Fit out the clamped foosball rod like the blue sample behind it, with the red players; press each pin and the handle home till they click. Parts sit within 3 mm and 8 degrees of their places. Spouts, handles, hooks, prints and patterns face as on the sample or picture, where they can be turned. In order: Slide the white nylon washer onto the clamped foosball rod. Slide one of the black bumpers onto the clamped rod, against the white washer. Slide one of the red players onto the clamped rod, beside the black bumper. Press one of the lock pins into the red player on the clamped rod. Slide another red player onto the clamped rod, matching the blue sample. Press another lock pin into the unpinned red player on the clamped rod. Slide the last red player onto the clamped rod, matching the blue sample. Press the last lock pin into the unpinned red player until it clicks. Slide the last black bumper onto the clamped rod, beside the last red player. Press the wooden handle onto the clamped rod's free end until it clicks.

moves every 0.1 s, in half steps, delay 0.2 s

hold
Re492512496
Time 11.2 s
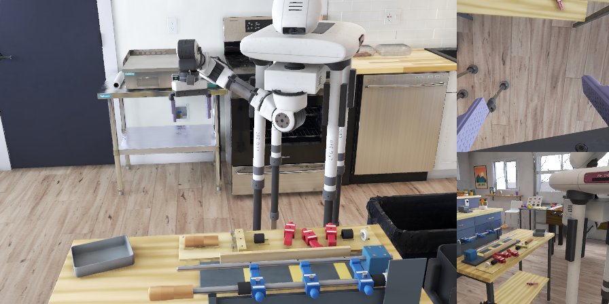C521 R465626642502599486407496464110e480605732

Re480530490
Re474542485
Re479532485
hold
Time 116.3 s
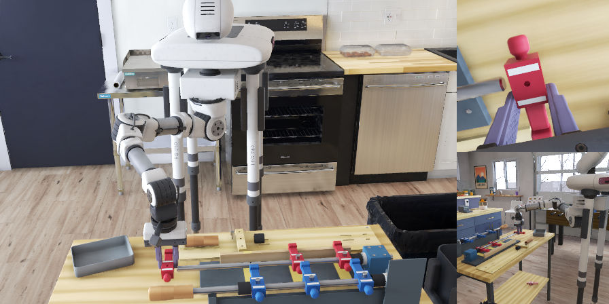C521 R455693529499600504400499492031e419622608

R518500501
R526500501
R534500502
R547500503
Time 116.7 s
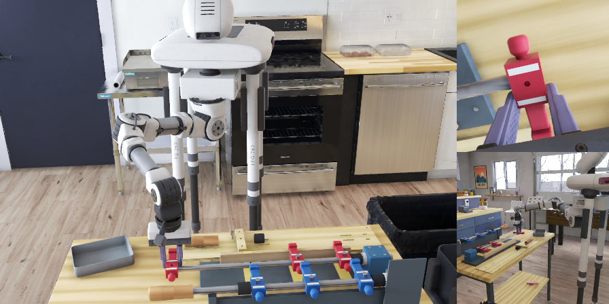C521 R458693529499600504400499492031e419622608

R561500505
R579500506
R590498508
R598498508
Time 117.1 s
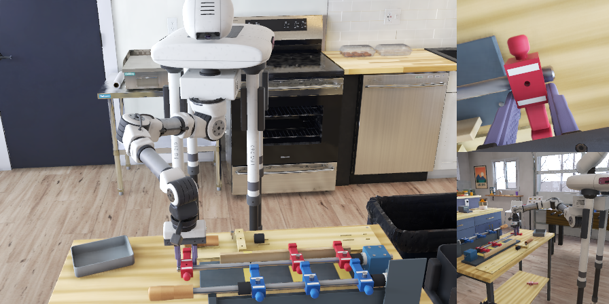C521 R472693530499600504400499492031e425622604

R599500506
R598500508500500500500
R592500507
R579500506498500501500
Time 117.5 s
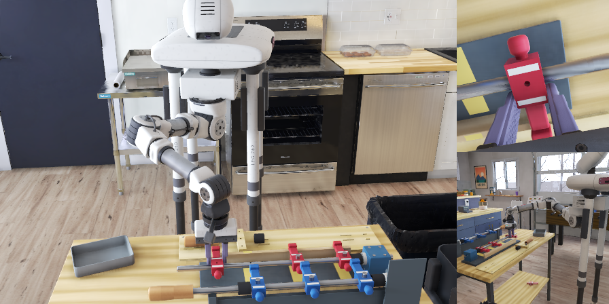C521 R493693532499600504400499492031e435621597

R565500504497500500500
R547500503496500498500
R531500502496500498500
R520500503496500501500
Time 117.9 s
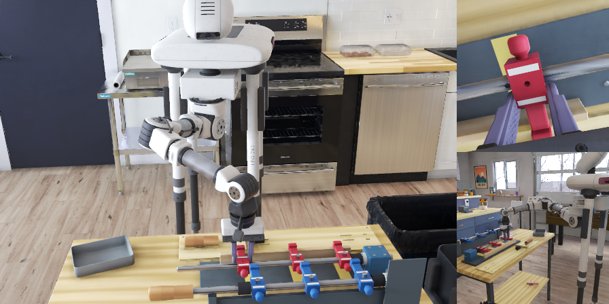C521 R508693533499600502400499492031e443621593

R511500502
hold
hold
hold
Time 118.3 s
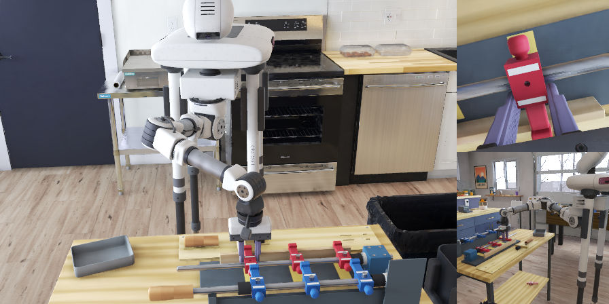C521 R511694533499600500400499492031e445621593

hold
hold
R500500500500500500513
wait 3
R500496500
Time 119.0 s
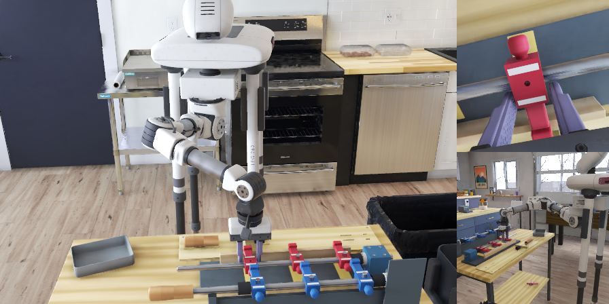C521 R511694533499600500400499492044e444621593

R500488500
R500476503
R498468507496504501500
R495464516490508503500
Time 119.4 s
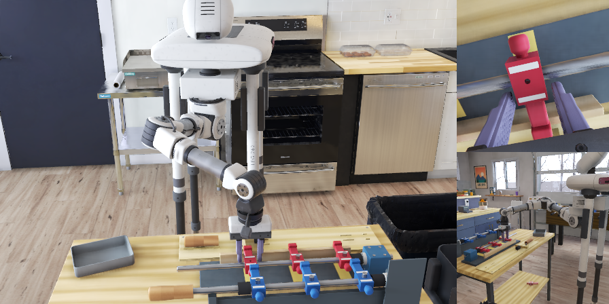C521 R511692533499600500400499492044e444620593

R493464528482514506500e473464525
R489472543474522509500e466470528
R483486555467528512500e457484529
R480496564462532513500e455504523
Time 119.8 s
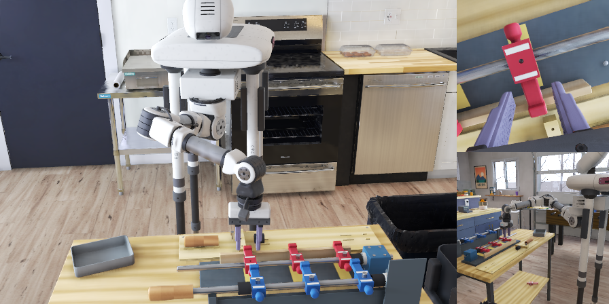C521 R510684538495599489400495500044e441614596

R480500567459534512500e464522512
R480502567458534514500e482518503
R479504570458536514500e506496498
R481508571458536514500
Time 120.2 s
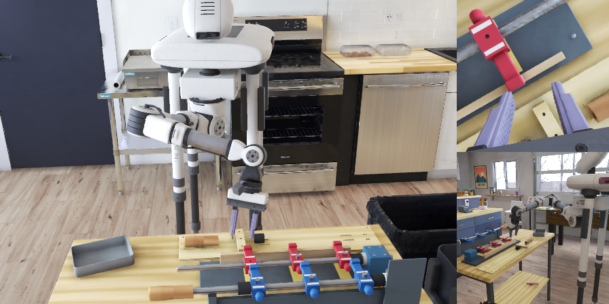C521 R505683553479589461405490530044e431615601

R479510570458534514500
R479510565462532513500
R482510556468528511500e558494474
R486510545476522508500e556490478
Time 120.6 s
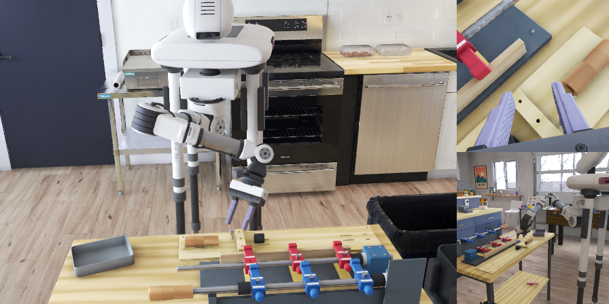C521 R500685568459571443416496554044e440611598

R491508532484516505500
R495504516491510504500
R498502507
hold
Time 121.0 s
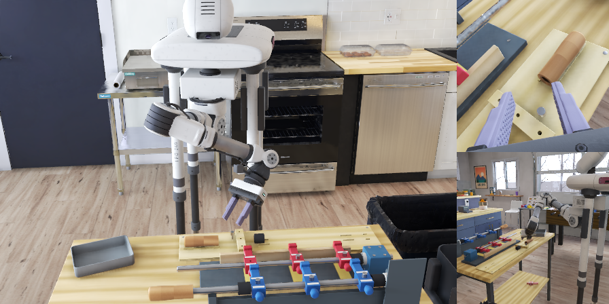C521 R498687575450561439423501564044e447610595

hold
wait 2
R500504500500500500482
R500506500
R502510499
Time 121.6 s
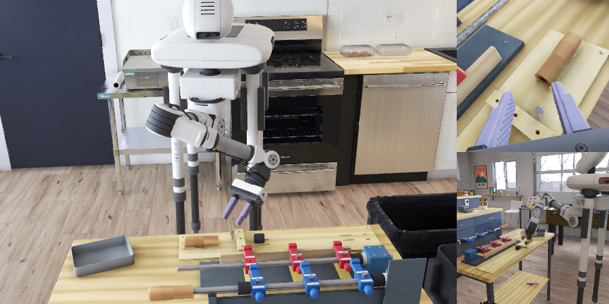C521 R498687576449561439424501565044e449611594

R502514499
R500518500
R499520498
R499522498
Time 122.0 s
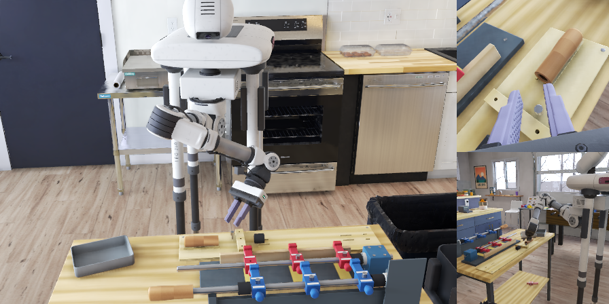C521 R498689575449561439424501565026e450613593

R502522499
R501522502
R501520502
R500514500
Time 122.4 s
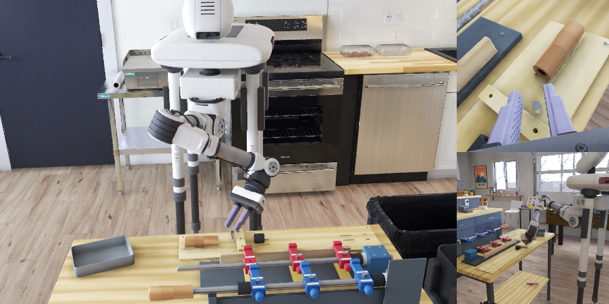C521 R498694575449561439424501565026e451616592

R499508498
R500504500
hold
hold
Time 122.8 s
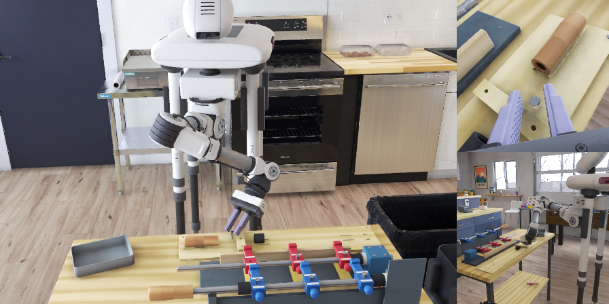C521 R498697575449561439424501565026e452617591

hold
hold
R500500500500500500481
hold
R497500500
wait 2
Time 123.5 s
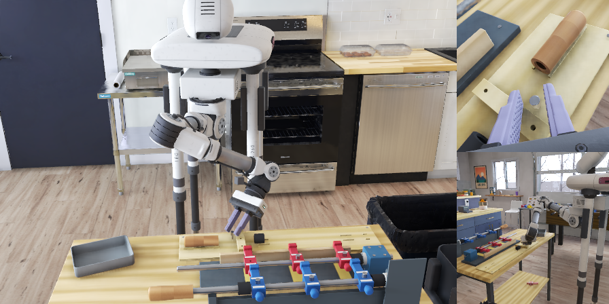C521 R498697575449561439424501565016e451617591

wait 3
R500496500
R500490500
R500484500
R500478500
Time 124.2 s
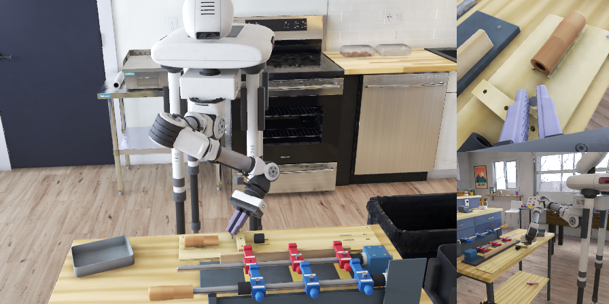C521 R498697575449561439424501565010e451617591

R500470497
R504466492500496500500
R507462475500490500500
R509460458500482500500
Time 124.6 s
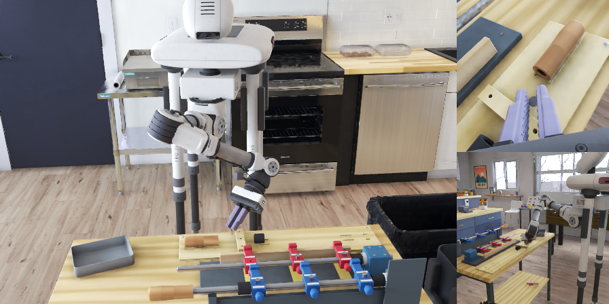C521 R498692575449561439424501565010e450614593

R515462437500472500500
R521466417501462502500e449498525
R526468401498456501500e434534519
R528474393498452501500e430550517
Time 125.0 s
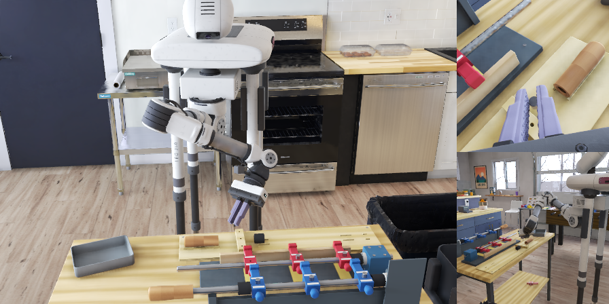C521 R500683566457561433416500554010e445607597

R529478391500450500500e437544519
R529484394500450500500e453526520
R524494405497454500500
R522502422497462500500
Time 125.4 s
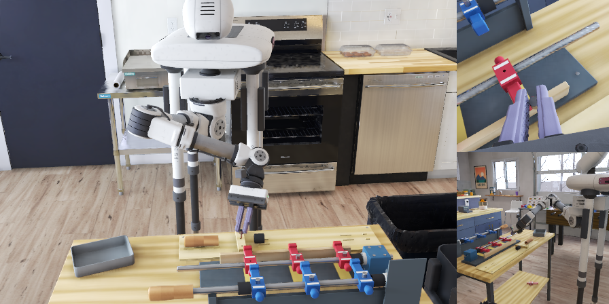C521 R506677544481561423403498523010e432615601

R517510443500472500500
R512514462500482500500
R506514481500490500500
R502512496
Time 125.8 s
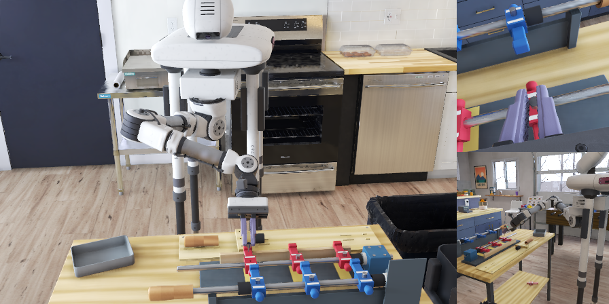C521 R511678526503561420400497494010e427619603

R501508502
hold
hold
R500500500
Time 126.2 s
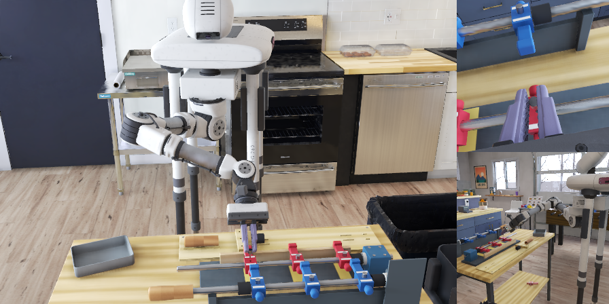C521 R511680525505560420400497491010e426620603

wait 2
R500502500502500499500
R500506500
R500508500500500497500
R500512500
R500514500
